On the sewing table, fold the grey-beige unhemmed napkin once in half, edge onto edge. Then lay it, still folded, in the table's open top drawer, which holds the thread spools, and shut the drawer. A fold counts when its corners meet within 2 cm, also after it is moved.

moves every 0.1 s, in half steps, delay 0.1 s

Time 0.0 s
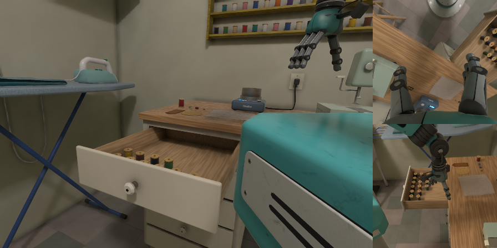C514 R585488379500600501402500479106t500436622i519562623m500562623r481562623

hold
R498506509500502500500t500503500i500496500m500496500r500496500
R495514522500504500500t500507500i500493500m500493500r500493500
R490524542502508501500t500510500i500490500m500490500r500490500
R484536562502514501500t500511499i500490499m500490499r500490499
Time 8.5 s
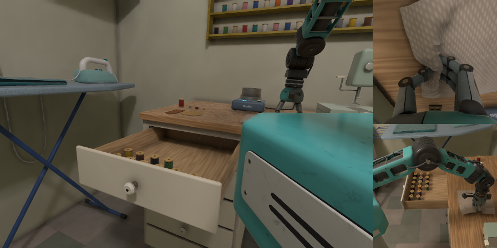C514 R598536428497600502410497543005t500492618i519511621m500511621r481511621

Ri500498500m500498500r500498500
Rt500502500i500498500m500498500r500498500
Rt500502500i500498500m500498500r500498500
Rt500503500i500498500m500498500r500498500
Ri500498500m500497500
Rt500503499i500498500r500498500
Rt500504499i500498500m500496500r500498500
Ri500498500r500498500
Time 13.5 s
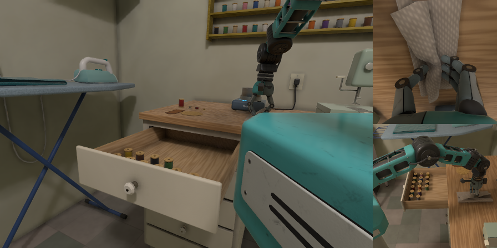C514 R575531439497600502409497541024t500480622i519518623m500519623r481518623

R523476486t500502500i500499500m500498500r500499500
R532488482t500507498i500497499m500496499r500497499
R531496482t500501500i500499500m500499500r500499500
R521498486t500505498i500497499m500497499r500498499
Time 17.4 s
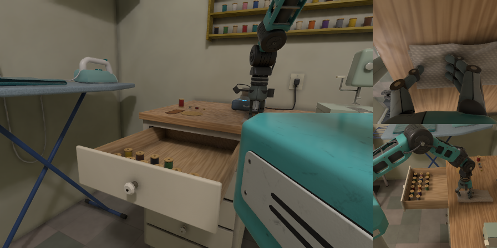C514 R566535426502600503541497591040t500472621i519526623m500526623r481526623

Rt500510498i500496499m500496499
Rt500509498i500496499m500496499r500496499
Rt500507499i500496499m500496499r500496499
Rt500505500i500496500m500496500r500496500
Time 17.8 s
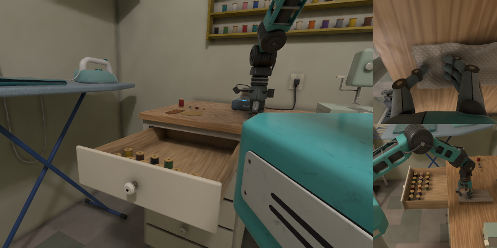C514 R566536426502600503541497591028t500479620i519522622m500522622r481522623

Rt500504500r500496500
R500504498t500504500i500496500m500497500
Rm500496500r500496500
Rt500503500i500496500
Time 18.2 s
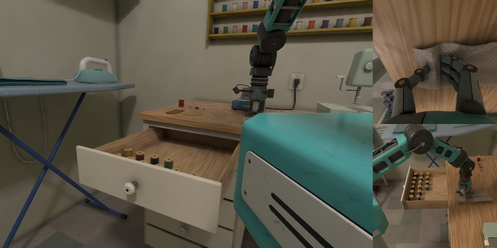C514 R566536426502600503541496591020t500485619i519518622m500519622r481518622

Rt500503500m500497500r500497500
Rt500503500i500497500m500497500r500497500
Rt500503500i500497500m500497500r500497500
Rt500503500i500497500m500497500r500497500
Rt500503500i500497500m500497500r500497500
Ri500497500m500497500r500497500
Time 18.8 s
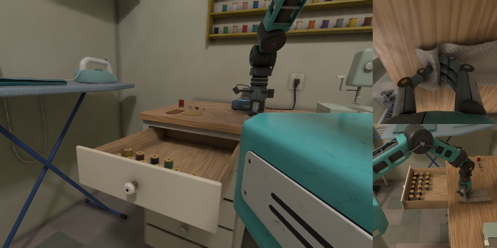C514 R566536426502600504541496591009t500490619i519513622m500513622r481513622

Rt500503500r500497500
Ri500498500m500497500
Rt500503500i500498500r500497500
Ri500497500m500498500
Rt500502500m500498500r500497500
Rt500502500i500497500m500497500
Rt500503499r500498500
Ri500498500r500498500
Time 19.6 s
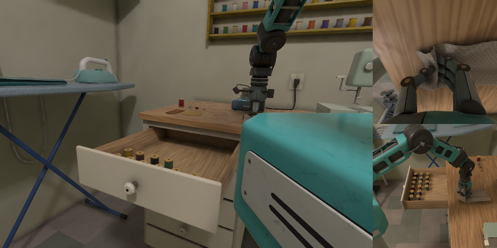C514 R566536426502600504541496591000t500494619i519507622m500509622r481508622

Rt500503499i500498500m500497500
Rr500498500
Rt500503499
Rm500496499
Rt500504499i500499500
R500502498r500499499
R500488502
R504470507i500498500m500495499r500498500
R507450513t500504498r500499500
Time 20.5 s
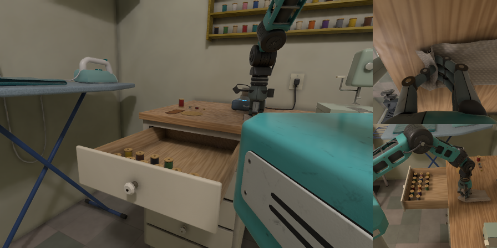C514 R566535427502600503541496591000t500495620i519505622m500509623r481505621

R508438516r500499500
R507432521
R511426526t500505498m500494498r500499500
R512416530
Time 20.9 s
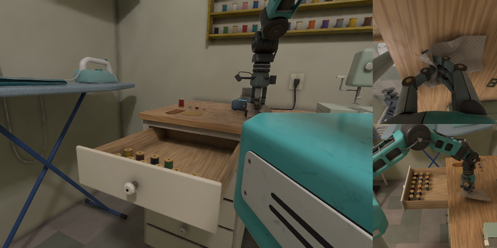C514 R568522430502600503541496591000t500495620i519504622m500509623r481504622

R512406530i500499499
R509408518r500499500
R503416505
R499436496
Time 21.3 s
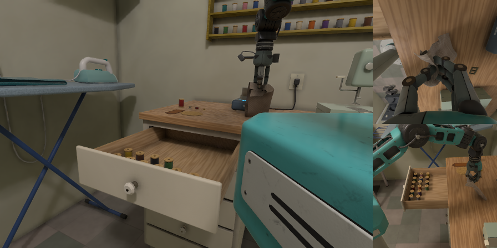C514 R570502436502600503541496591000t500495620i519503621m500509623r481503622

R497458495
R497480497
hold
hold
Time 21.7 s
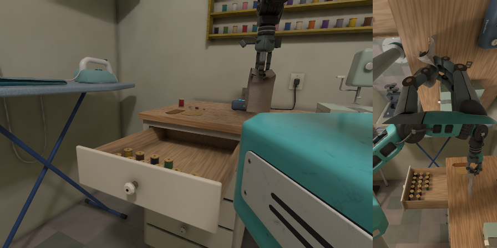C514 R570492435502600503541496591000t500495620i519503621m500509623r481503622

hold
hold
hold
hold
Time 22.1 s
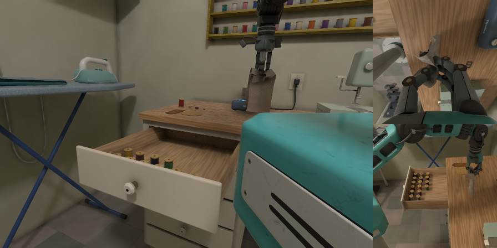C514 R570492435502600503541496591000t500495620i519503621m500509623r481503622

hold
hold
hold
hold
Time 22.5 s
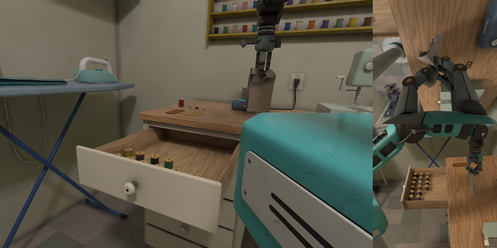C514 R570492435502600503541496591000t500495620i519503621m500509623r481503622

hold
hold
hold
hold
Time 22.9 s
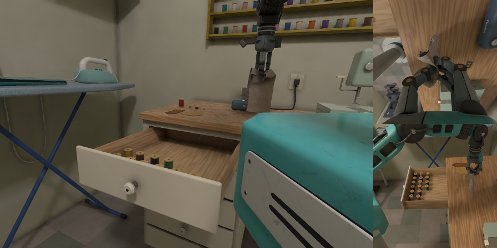C514 R570492435502600503541496591000t500495620i519503621m500509623r481503622

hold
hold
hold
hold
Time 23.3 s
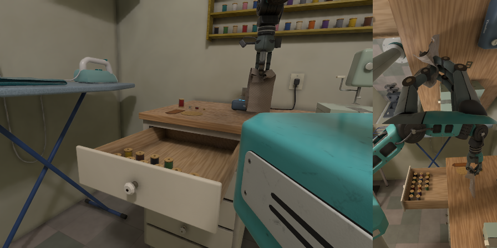C514 R570492435502600503541496591000t500495620i519503621m500509623r481503622

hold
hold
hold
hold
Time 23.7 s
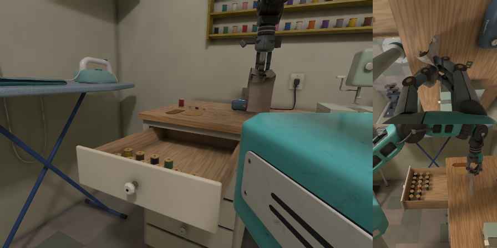C514 R570492435502600503541496591000t500495620i519503621m500509623r481503622

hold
R487500497500494500500
R471500493500484500500
R451500487500474500500
R434500484500468500500
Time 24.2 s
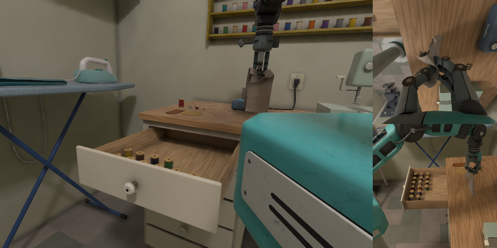C514 R567492434502600503536496593000t500495620i519503621m500509623r481503622

R423502480500462500500
R417502480500456500500
R415500480500454502500
R414502478499456502500
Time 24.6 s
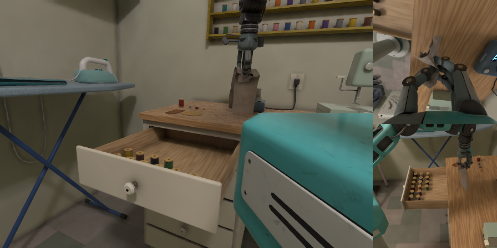C514 R550492430501600504507496600000t500495620i519503621m500509623r481503622

R414502478498456500500
R412500479500456500500
R414500478500456500500
R415502480500456500500
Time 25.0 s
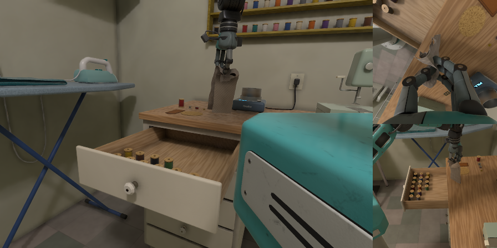C514 R531493426499600503473497596000t500495620i519503621m500509623r481503622

R413502481500456500500
R412500479500456502500
R414502478500456502500
R414506478500454500500
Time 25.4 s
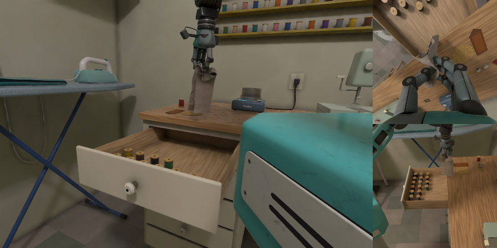C514 R511493422498600503442496582000t500496620i519503621m500509623r481503622

R415514480500456500500
R417522482500458500500
R426538484498464500500
R435552487498470500500
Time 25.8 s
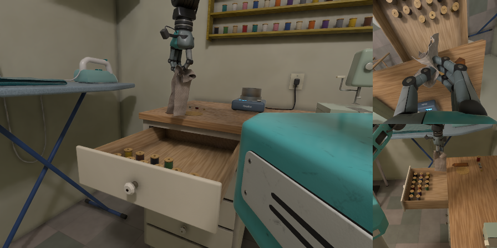C514 R492496417497600502418497558000t500496620i519503621m500510624r481503622

R453566493500478500500
R464576497500486502500
R478582501500494502500
R486584501500498500500
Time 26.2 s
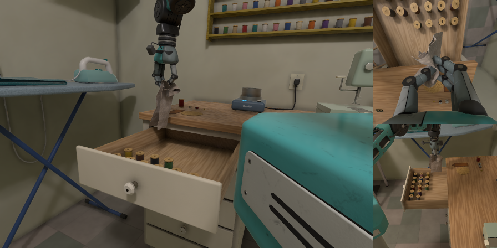C514 R481510416497600501410497542000t500496620i519503621m500510624r481503622

R491584504
R493584504
R500582500
R508576498
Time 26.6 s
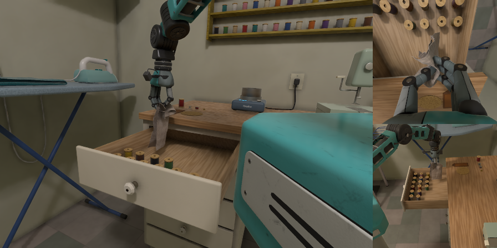C514 R478529416497600501409497542000t500496620i519503621m500510624r481503622

R523564492
R535554485
R545546481
R548544478
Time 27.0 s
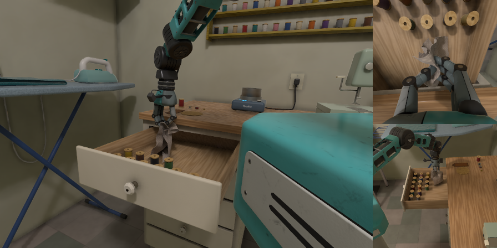C514 R483544415497600501409497542000t500496620i519503621m500510624r481503622

R550542479
R549540480
R547538480
R547536480
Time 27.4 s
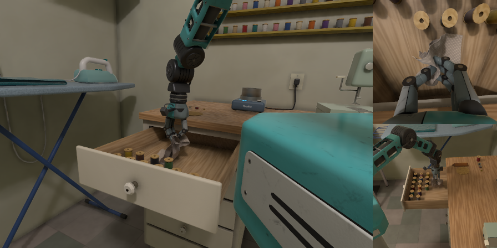C514 R493553410497600501409497542000t500496620i519503621m500510624r481503622

R545534481
R543534481
R541532482
R537530483
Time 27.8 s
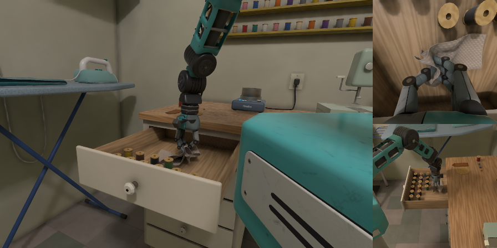C514 R503561405497600501409497542000t500496620i519503621m500510624r481503622

R532526486
R528522489
R526520489
R524520490
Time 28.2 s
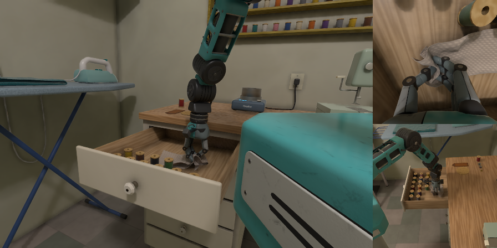C514 R511567402497600501409497542000t500496620i519503621m500510624r481503622

R522520490t500497500i500506501m500500499r500506501
R518518491t500484502i500518502m500511500r500517502
R511510495t500475502i500522502m500516500r500524501
Rt500477502i500518501m500517500r500521501
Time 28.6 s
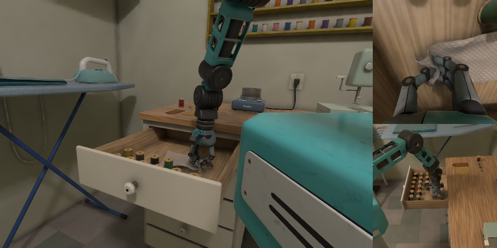C514 R516571400497600501409497542004t500492620i519509622m500511623r481508622

Ri500513501m500515500r500517500
Ri500507500m500511499r500507500
Ri500504500m500504500
hold
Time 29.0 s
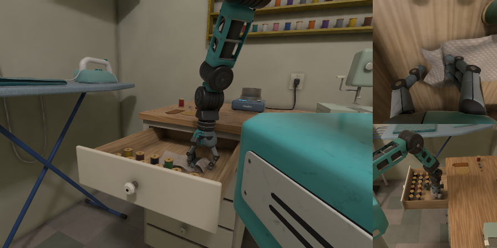C514 R516572400497600501409497542043t500471622i519527623m500529623r481530623

Rm500499500
R500498500m500499500
R500484500m500499500
R500470500
R500460500
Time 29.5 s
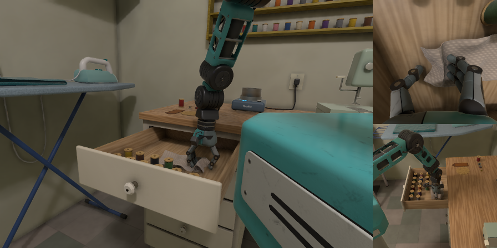C514 R516570400497600501409497542045t500470622i519529623m500530623r481530623

R500454500
R500450500
R500448500
R500438500
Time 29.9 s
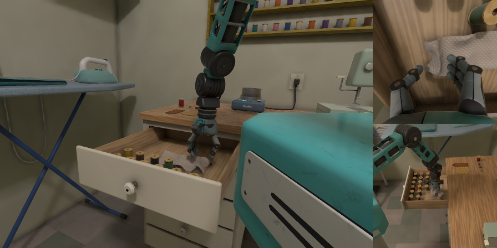C514 R516560400497600501409497542045t500470622i519529623m500530623r481530623

R500426500
R500422500
R500426500
R500444500
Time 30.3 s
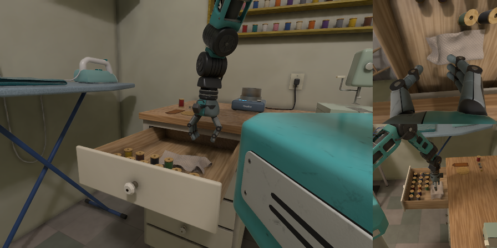C514 R516545400497600501409497542045t500470622i519529623m500530623r481530623

R500464500
R500482500
hold
hold
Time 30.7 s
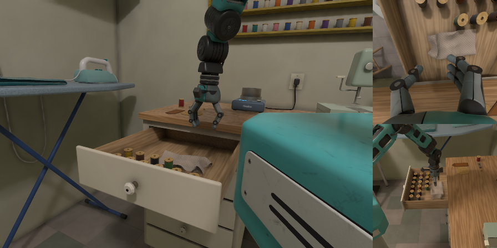C514 R516536399497600501409497542045t500470622i519529623m500530623r481530623

hold
R495500489502506501500t500496500i500503500m500503500r500503500
R487502474507514502500t500493500i500507500m500506500r500506500
R480502460509526502500t500490500i500510500m500510500r500509500
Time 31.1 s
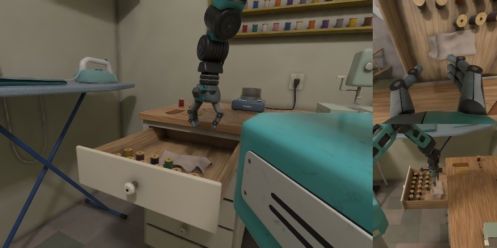C514 R515536398496600503411495545048t500468622i519530623m500531623r481531623

R476502446511536503500t500488500i500512500m500511500r500511500
R471502435514542507500t500487500i500512500m500512500r500512500
R467504428516546506500t500488500i500511500m500511500r500511500
R465504424516548506500
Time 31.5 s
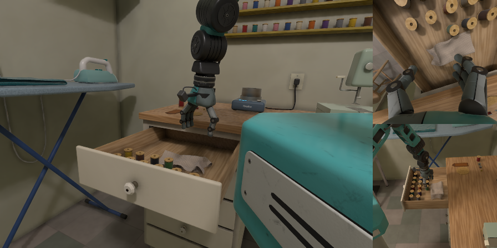C514 R509536386495599514427487567073t500456622i519544624m500543623r481543624

R465504424516548506500
R467502426516548506500
R465502426516550506500
R465504426516550504500
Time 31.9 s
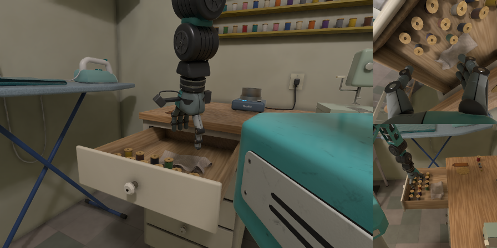C514 R501537369498596527457475586083t500451622i519549624m500549623r481548624

R465506426516550504500
R465504426516550506500
R465502426516550506500
R465504426516550506500
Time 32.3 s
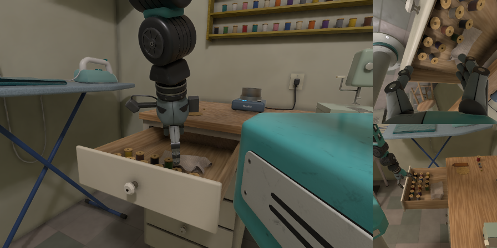C514 R493538353506592538492463592084t500450622i519549624m500549623r481549623

R466504428516548506500
R467504434516544506500
R473504443514538505500
R480502460509528504500
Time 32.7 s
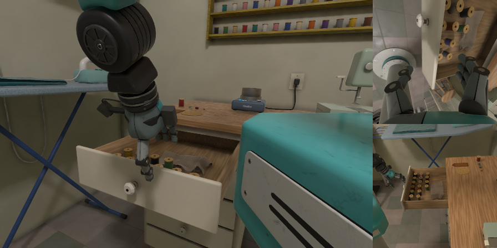C514 R485539338517588545525452584084t500450622i519549624m500549623r481549623

R487500474505518503500
R493502487502510501500
hold
R500500498
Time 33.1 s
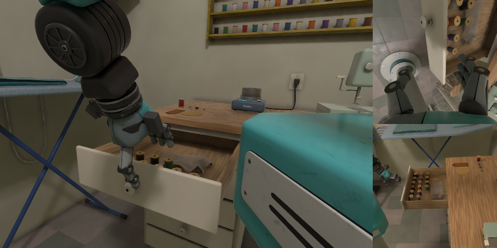C514 R483539333521586546536450579084t500450622i519549624m500549623r481549623

hold
R500500502500498500500t500503500i500499500m500499500r500499500
R503502514498492499500t500506500i500496500m500495500r500496500
R507502529493484498500t500509500i500492500m500492500r500492500
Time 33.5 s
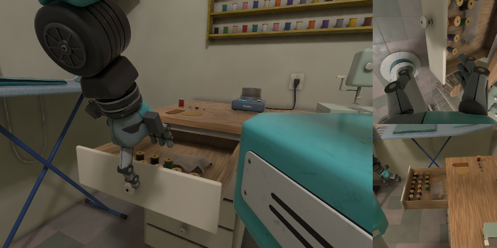C514 R483539333520587546535450579083t500451622i519548624m500548623r481548623

R512500549489472497500t500510500i500490500m500490500r500490500
R514500565486462495500t500499500i500501500m500501500r500501500
R515502575484454494500t500503500i500499500m500499500r500499500
R518502582484450494500t500496500i500498500m500498500r500498500
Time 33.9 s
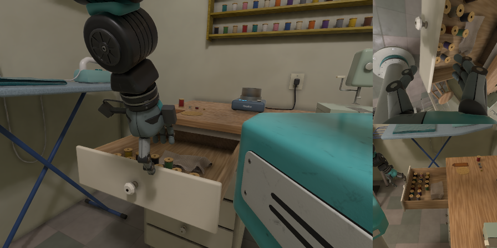C514 R486539345513590542513457589070t500457622i519542624m500542623r481542624

R519502586484450494500t500501500m500496500
R519502586482448494500t500504500i500496500m500495500r500496500
R517502586482448494500i500497500m500497500r500497500
R517502586482448494500
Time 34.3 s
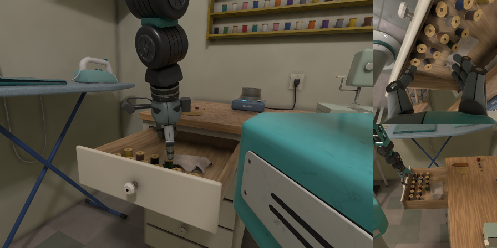C514 R490540364502594533476469592065t500458622i519539624m500538623r481539623

R519502586482448494500t500499500i500500499r500500499
R519502586482448494500t500503500i500498500m500497500r500498500
R517502586484448494500t500499500i500499500m500499500r500499500
R516504587484448494500t500499499
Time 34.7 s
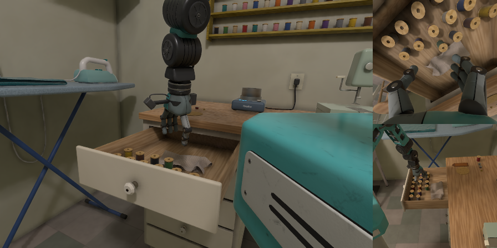C514 R495540383497598519441482578061t500460622i519537623m500536623r481537623

R516512587482448492500t500503500i500498500m500499500r500498500
R515522585484450494500t500501500i500500499m500501500r500501500
R508546574486456495500t500502500i500499500m500499500r500499500
R502570559489466497500i500501500m500501500r500501500
